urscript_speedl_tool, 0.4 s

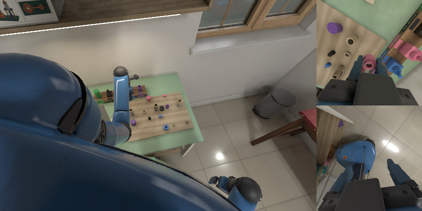R 304 760 -13, 0 100 0, 82 0 -57, 94. L -199 757 516, 1 100 -1, -53 1 85, 35. Base. Head 30 59. Camera 891, 0 86 51, 100 0 0

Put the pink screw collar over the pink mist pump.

speedl(in_tool([0.000, 0.000, 0.000, 0.00, 0.00, 0.00]), a=5) # right
rq_move(0) # right
speedl(in_tool([0.031, 0.162, -0.049, 0.00, 0.01, -1.25]), a=5) # left
rq_move(186) # left
set_base([0.000, 0.000, 0.000])
set_head([0.00, 0.00])
